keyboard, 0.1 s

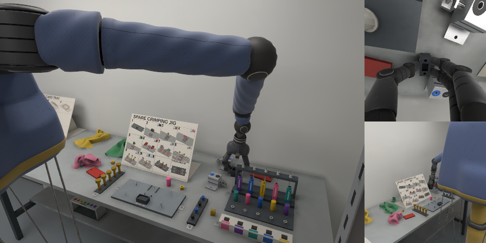R 254 711 1053, -7 99 12, -95 -10 30, 20, tips 0 -23 176, 15 20 178, -15 20 178. Base. Camera 1543, -1 38 92, 100 3 0

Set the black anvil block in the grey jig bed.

> a2 r1 s1 e3 x15
